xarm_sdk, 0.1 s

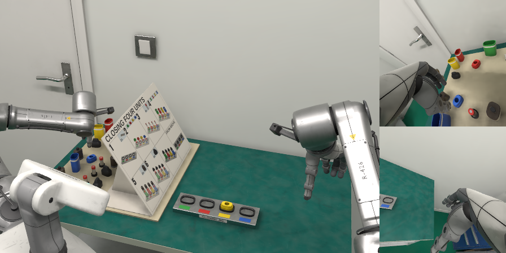R 623 -249 318, 0 0 -100, 100 0 0, 104, tips 9 -10 133, 25 112 135, 7 113 135, -11 113 131. L 552 611 105, 1 3 -100, -39 -92 -3, 42, tips 14 -22 134, 26 -80 135, 7 -80 135, -11 -43 71. Base. Camera -204 -595 959, 64 59 -50, 68 -73 0
right.set_servo_cartesian([623.1, -248.6, 317.8, -179.9, 0.1, 90.0])
right.set_gripper_position(850)
right.move_thumb(8.8, -10.0, 133.1)
right.move_index(24.9, 112.3, 134.9)
right.move_middle(6.5, 112.7, 135.3)
right.move_ring(-11.4, 113.1, 131.3)
left.set_servo_cartesian([552.0, 611.3, 104.6, -178.2, 0.3, -22.7])
left.set_gripper_position(346)
left.move_thumb(13.8, -21.5, 134.1)
left.move_index(25.6, -79.8, 135.3)
left.move_middle(6.7, -80.0, 135.1)
left.move_ring(-10.7, -43.4, 71.3)
base.move(0.0, 0.0, 0.0)

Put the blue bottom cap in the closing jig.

right.set_servo_cartesian([623.0, -249.1, 317.7, -179.9, 0.1, 90.0])
right.move_thumb(8.8, -9.9, 133.1)
left.set_servo_cartesian([552.9, 611.1, 79.2, -178.1, -0.2, -22.2])
left.set_gripper_position(345)
left.move_thumb(14.3, -21.4, 134.2)
left.move_middle(6.6, -79.6, 135.0)
left.move_ring(-10.7, -43.7, 70.5)
base.move(0.1, -0.1, 0.0)
